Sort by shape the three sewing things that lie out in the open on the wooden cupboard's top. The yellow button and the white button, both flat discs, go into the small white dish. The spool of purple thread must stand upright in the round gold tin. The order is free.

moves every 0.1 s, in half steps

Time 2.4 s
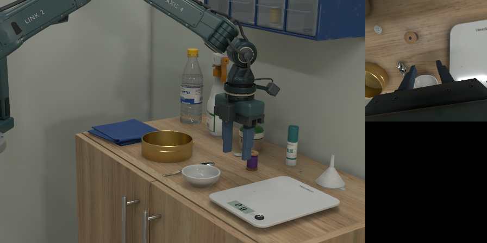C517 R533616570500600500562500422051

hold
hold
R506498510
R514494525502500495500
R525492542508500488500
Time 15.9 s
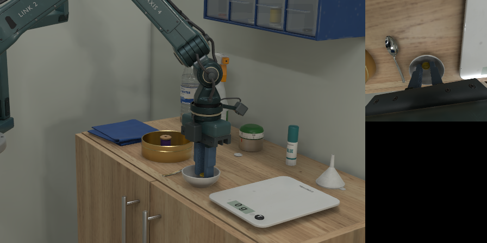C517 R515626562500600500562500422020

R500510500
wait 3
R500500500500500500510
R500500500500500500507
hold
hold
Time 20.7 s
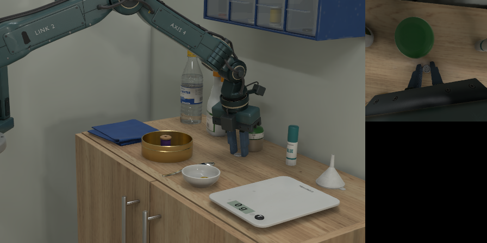C517 R539629610514597520580500440021

hold
R500498500
R500484500
R498468494
R487450473
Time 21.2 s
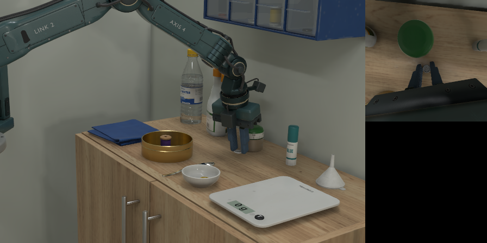C517 R539626610515597520580500440020

R474442446
R462444420
R455460406
R449476397
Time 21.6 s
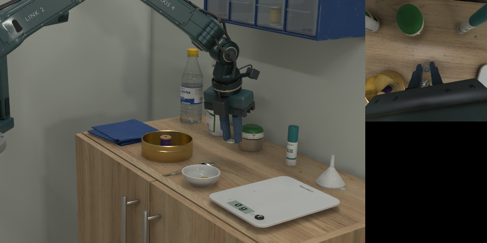C517 R532615595515597520580500440020

R447488398
R446500399
R445508397
R448516406
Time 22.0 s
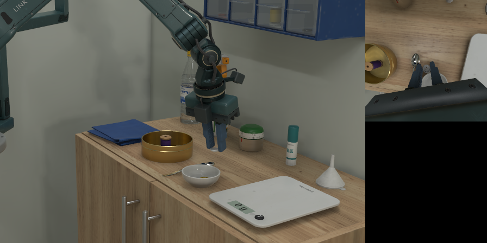C517 R521614574515597520580500440020

R454520419
R465518443
R476514460
R488508479
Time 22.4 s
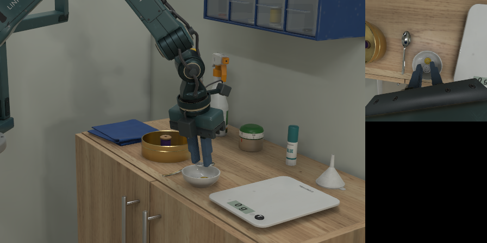C517 R513618561515597520580500440020

R494504490
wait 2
R500500500
hold
R500502500
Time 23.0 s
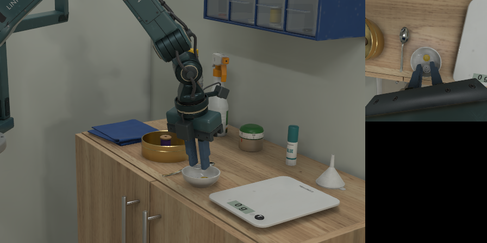C517 R512618560514597520580500440020

R501514502
R501528502
R501534502
R501532502
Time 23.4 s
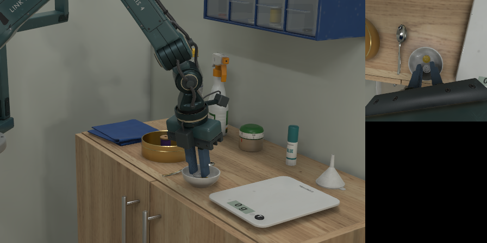C517 R512624560514597520580500440020

R501522502
R498512501
R500504500
hold
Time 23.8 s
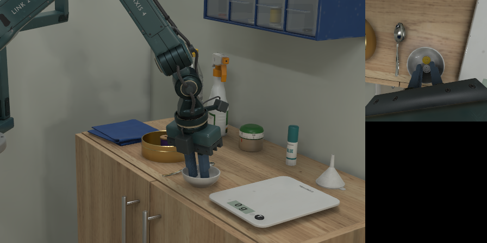C517 R512626560514597520580500440020

hold
hold
R500502500500500500510
R500502500500500500507
hold
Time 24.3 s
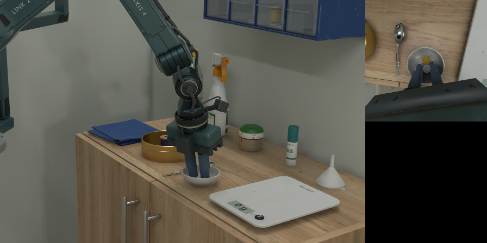C517 R512626560514597520580500440020

hold
hold
R500500500
R500492500
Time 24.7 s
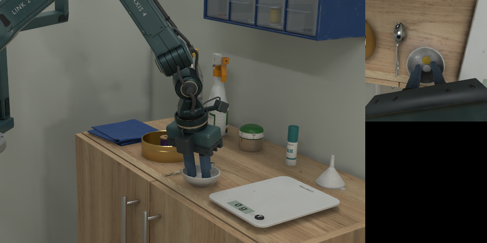C517 R512626560514597520580500440027

R500478500
R500452500
R500424500
R500402500
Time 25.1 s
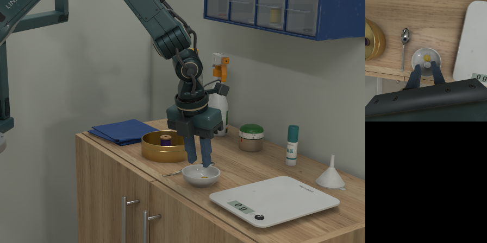C517 R512614560515597520580500440027

R500392500
R500398500
R500414500
R500438500
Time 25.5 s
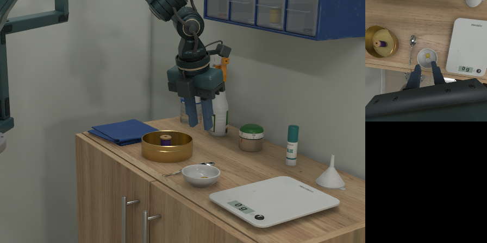C517 R512595560515597519580500440027

R500462500
R500482500
hold
hold
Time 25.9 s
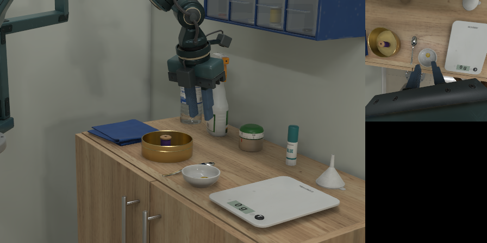C517 R512591560514597520580500440027

hold
hold
hold
hold
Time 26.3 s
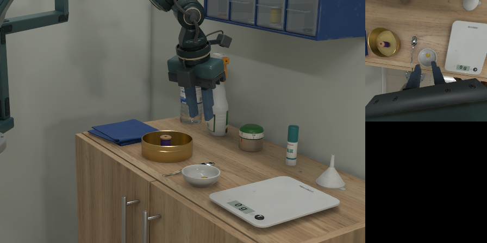C517 R512591560514597520580500440027

hold
hold
hold
hold
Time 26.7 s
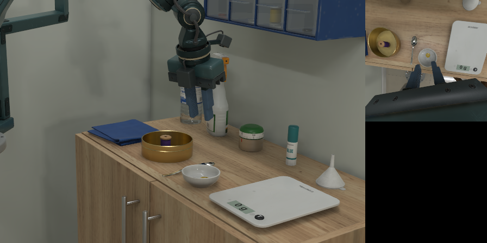C517 R512591560514597520580500440027

done
